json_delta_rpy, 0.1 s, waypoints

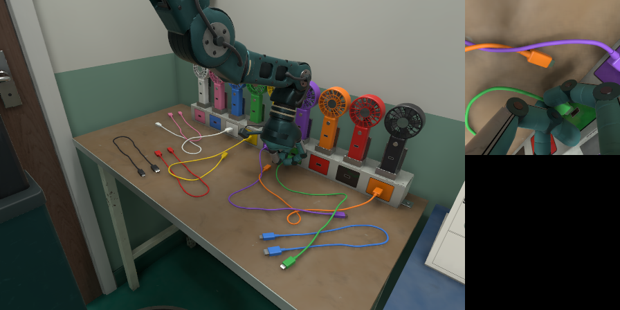R 477 -69 16, 29 2 -96, 95 7 29, 15, tips 0 30 105, 9 5 133, -7 4 133. Base. Camera -111 -419 439, 64 58 -50, 68 -73 1

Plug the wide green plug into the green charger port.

{"arm": {"position": {"x": 6.9, "y": 0.6, "z": -0.4}, "rotation": {"roll": 0.1, "pitch": 0.2, "yaw": 0.0}, "grip": 0.00, "index": {"index_x": -9.1, "index_y": -5.6, "index_z": -8.2}, "middle": {"middle_x": 10.9, "middle_y": -5.9, "middle_z": -8.9}}, "base": {"forward": 0.3, "left": 0.0, "turn_left": 0.0}}
